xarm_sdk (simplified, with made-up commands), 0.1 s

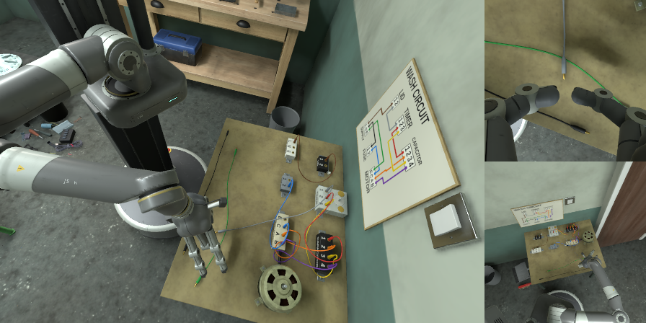R 552 -76 67, 26 27 -93, 80 -59 6, 14, tips 0 -20 158, 30 125 157, 0 18 160, -30 124 157. Base. Camera 706 -200 760, -31 45 -84, 71 70 11
arm.set_servo_cartesian([551.9, -75.7, 67.5, 176.6, -21.9, 54.7])
arm.set_gripper_position(79)
arm.move_thumb(0.0, -19.5, 157.5)
arm.move_index(30.3, 124.7, 156.9)
arm.move_middle(0.0, 17.8, 159.9)
arm.move_ring(-30.3, 124.2, 157.4)
base.move(0.0, 0.0, 0.0)

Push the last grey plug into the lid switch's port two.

arm.set_servo_cartesian([559.1, -66.5, 58.2, 176.1, -19.1, 53.4])
arm.set_gripper_position(81)
arm.move_thumb(0.0, -20.2, 157.9)
arm.move_index(30.3, 123.9, 157.0)
arm.move_middle(0.0, 18.0, 159.9)
arm.move_ring(-30.3, 124.5, 157.1)
base.move(-0.1, 0.0, 0.0)
